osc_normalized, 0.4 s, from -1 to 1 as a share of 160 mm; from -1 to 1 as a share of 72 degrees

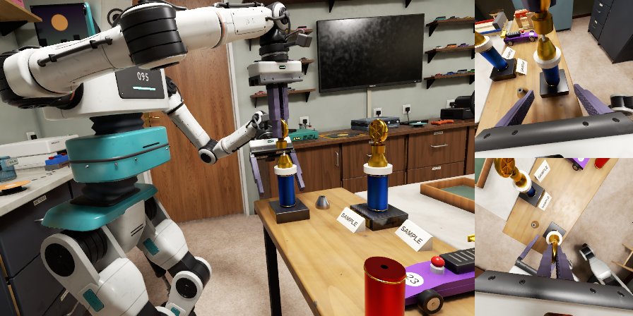R 515 -3 958, 1 1 -100, -68 -73 -1, 10. L 501 42 796, 26 -67 -69, -93 -37 0, 104. Camera 586 -629 1031, -28 94 -20, 96 27 -10

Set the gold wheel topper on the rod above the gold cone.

[0.028, -0.023, -0.070, 0.000, 0.000, 0.000, 1.00, 0.055, -0.127, -0.171, 0.000, 0.001, 0.006, -0.63]
